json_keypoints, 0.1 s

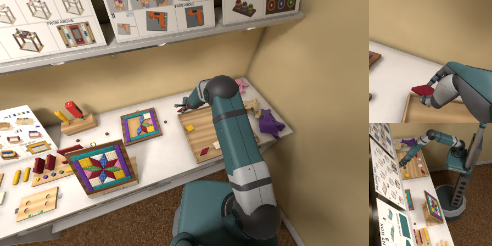R 647 294 78, -2 25 -97, 99 11 0, 17, tips 15 23 124, 15 67 126, 7 44 66. Base. Head 9 56. Camera 10 184 864, 55 9 -83, 15 -99 0
{"arm": {"points": [649.8, 264.1, 194.3, 628.3, 291.7, 78.0, 665.5, 295.7, 78.1], "thumb": [15.5, 23.1, 124.5], "index": [15.2, 67.1, 125.8], "middle": [6.9, 43.9, 66.2]}, "base": [0.0, 0.0, 0.000], "head": [0.154, 0.977]}

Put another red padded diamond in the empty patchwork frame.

{"arm": {"points": [631.5, 317.8, 194.0, 615.1, 344.8, 77.7, 637.0, 349.1, 77.8], "thumb": [15.3, 29.7, 123.4], "index": [15.9, 61.4, 124.0], "middle": [6.8, 43.9, 66.1]}, "head": [0.155, 0.977]}
